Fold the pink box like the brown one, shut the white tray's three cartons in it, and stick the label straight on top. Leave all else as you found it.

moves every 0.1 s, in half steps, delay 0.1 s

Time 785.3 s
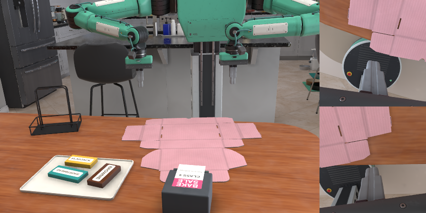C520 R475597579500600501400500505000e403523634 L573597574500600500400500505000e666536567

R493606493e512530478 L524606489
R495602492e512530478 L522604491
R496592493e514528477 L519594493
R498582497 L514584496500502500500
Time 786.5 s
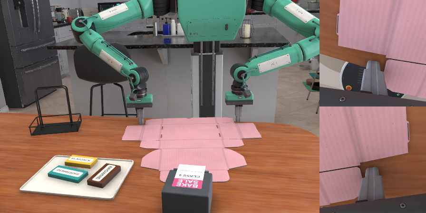C520 R473637576500600500400500505000e409538625 L579637571500600500400500506000e667553575

R504516502 L498514501
R515510502 L488512500
R527506502 L478508499e481500488
R530504502 L477508501e481498488
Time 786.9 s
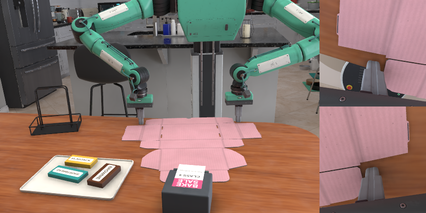C520 R474637576499600500400499505000e409538625 L579637571501600500400501506000e667553575

R517500501
R510492501
R506482501
R507472500
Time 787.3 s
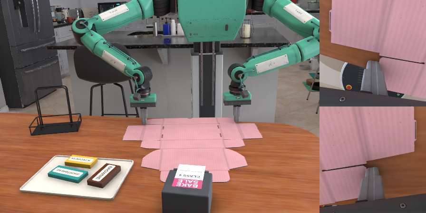C520 R477636576499600500400499505000e410539623 L578637571501600500400501506000e665553574

R512464500
R517460501
R523460499
R531462500
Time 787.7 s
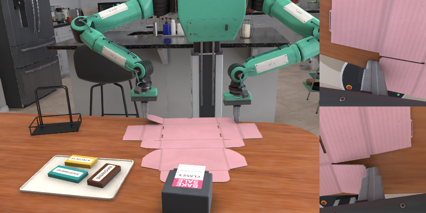C520 R479627576499600500400499505000e409536624 L578637571501600500400501506000e665553574

R535464499e504488481
R539470499
R542476499
R544486498
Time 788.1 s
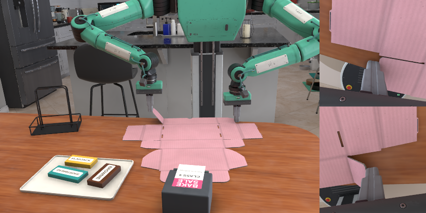C520 R485621576499600500400499505000e410535621 L578637571501600500400501506000e665553573

R544496498
R548508498
R549520500499500498500
R547526499498500497500 L489508502
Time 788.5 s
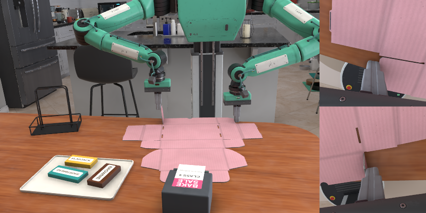C520 R495620575499600500400499505000e414538615 L578637571501600500400501506000e665553573

R540532500500500496500
R535538499500500493500
R528542499499500491500
R526554500500500488500e511520495
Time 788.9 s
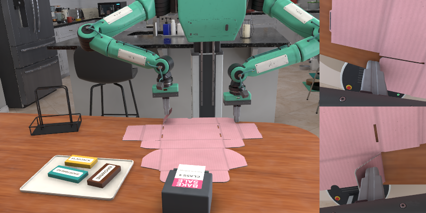C520 R503627575503600500400503505000e419544610 L577637571501600500400501506000e665553573

R522562501499500487500e511520498
R512544500 L485508502
L481506503
R501512502 L479496501
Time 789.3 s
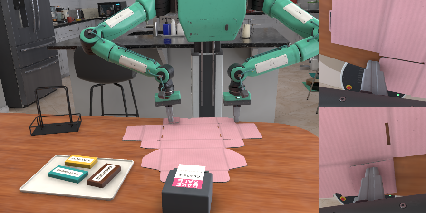C520 R507635575510600499401510505000e421548610 L577637571502600500400502506000e664553573

L479486501
L478470502
L476460503
L472458504
